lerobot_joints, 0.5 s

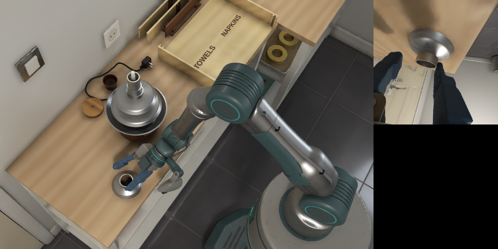R joints -3 46 119 102 45 -161, 559 196 46, 29 70 -65, -92 38 0, 70. Torso joints 244. Base. Camera 242 504 1329, 19 -42 -89, -86 -51 6
{"j1.pos": -2.7, "j2.pos": 46.5, "j3.pos": 119.0, "j4.pos": 102.4, "j5.pos": 44.9, "j6.pos": -161.4, "grip.pos": 77, "t1.pos": 244.3, "forward.pos": 0.0, "left.pos": 0.0, "turn_left.pos": 0.0}

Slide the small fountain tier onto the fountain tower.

{"j1.pos": -2.6, "j2.pos": 46.4, "j3.pos": 119.0, "j4.pos": 102.2, "j5.pos": 44.9, "j6.pos": -161.2, "grip.pos": 20, "t1.pos": 244.3, "forward.pos": 0.0, "left.pos": 0.0, "turn_left.pos": 0.0}
